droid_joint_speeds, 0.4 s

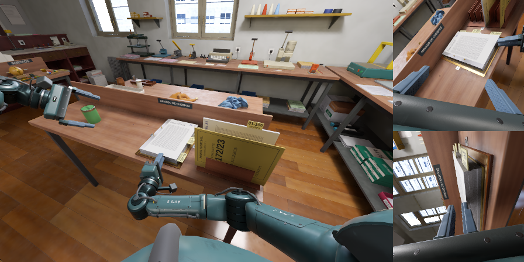R joints 40 -8 -83 69 -46 -92 2, 526 71 51, 96 -25 -8, -9 -4 -99, 14. L joints 88 48 -80 49 -45 74 -115, 636 302 243, 31 -76 -58, -82 9 -56, 110. Torso joints 434. Base. Head -10 38. Camera 114 -15 506, 78 -14 -62, -17 -99 0

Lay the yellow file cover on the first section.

[0.33, 0.12, 0.00, 0.33, 0.27, 0.26, -0.59, 0.81, 0.00, 0.00, 0.00, 0.00, 0.00, 0.00, 0.00, 0.00, 0.000, 0.000, 0.000, 0.000, 0.00, 0.00]
